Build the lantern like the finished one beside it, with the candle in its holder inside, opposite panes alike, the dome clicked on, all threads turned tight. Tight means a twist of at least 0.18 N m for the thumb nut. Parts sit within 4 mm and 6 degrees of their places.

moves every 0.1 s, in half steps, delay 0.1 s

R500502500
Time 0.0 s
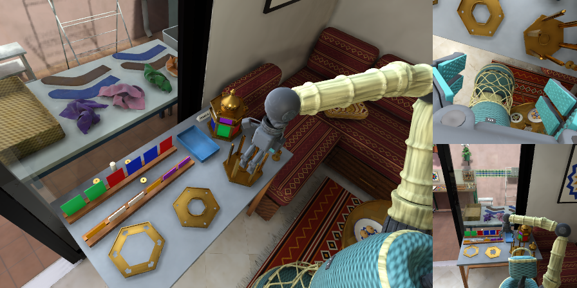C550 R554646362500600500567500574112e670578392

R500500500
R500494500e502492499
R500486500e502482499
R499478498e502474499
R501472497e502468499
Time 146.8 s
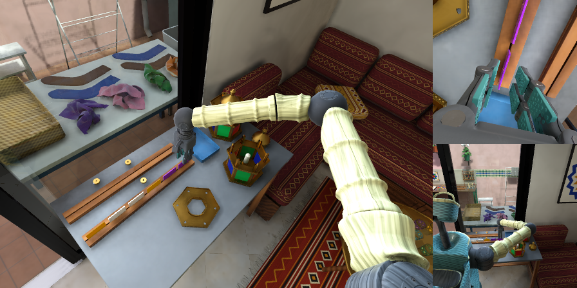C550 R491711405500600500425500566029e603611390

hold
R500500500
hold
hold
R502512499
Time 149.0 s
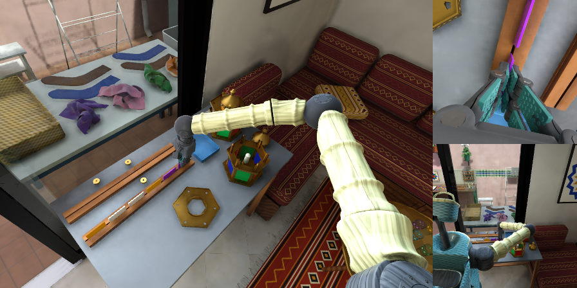C550 R491719405500600500425500566002e601614390

R508440497500504500500e523478499
R516432494500510500500
R527436494500516500500
R539440490499520498500
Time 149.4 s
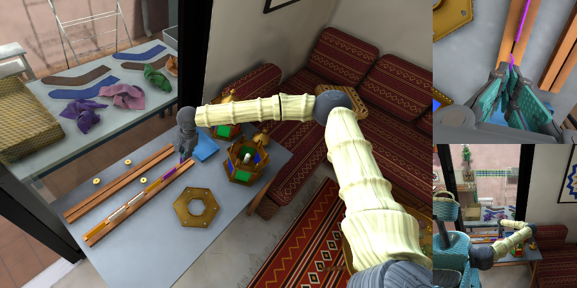C550 R495705404499600500429499571002e608608389

R551440490499526498500e557478491
R560444486500532500500e569484488
R567444484500534500500e574484484
R568440486499534498500
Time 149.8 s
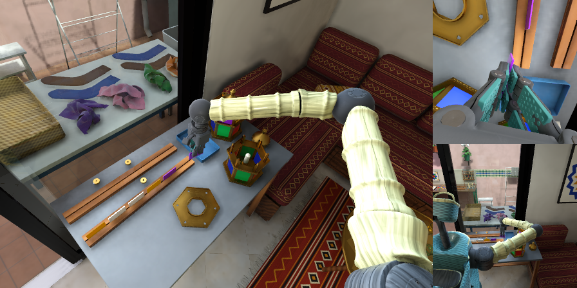C550 R508692402499600501447499585002e624603387

R569446485499536498500
R569448485499536498500
R571454484499536498500
R575460483499536498500e575498469
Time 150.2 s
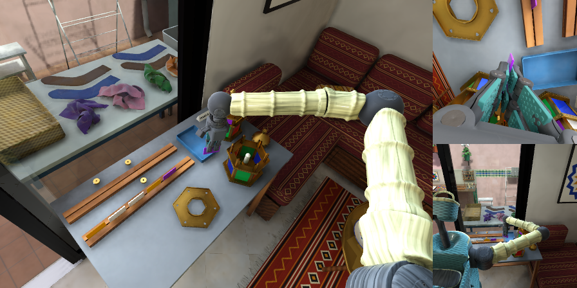C550 R524681398500600501472499596002e641599381

R578470484499534498500e582510464
R580478483499534498500
R580484483499534498500
R580494483499534498500
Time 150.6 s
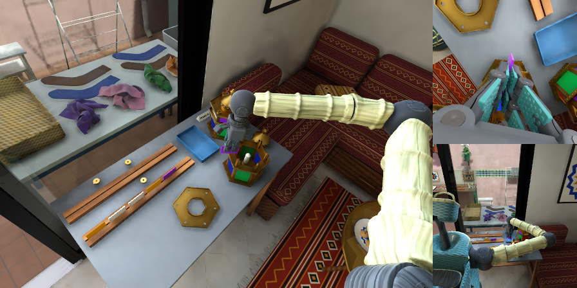C550 R539676395500600501495499600002e654600375

R571498484500530500500
R559498487500524500500
R545500489499518498500
R533504492499514498500
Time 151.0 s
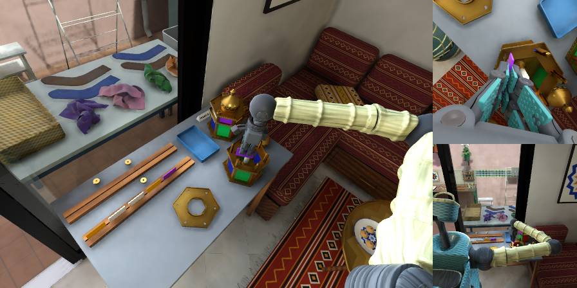C550 R555675392500600500518500598002e671603364

R521512495500508500500
R511518498500504500500
R503512498
hold
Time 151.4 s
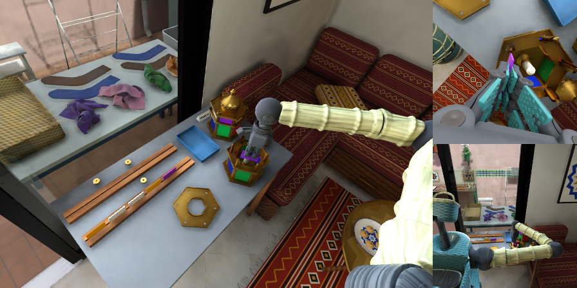C550 R558678392500600500522500598002e674604362

hold
hold
hold
R499502498
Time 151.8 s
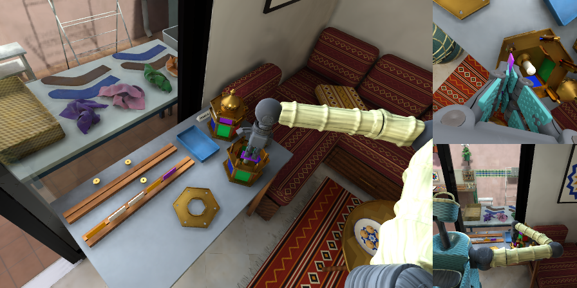C550 R558678391500600500522500598002e674604362

R499506498
R499508498
R499508498
R499508498
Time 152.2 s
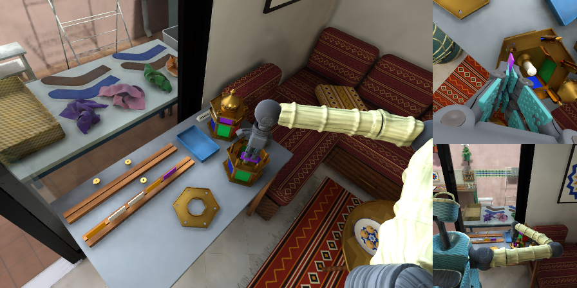C550 R558680391500600500522500598002e674604362

R500508500
R500510500
R499510498
R499508498
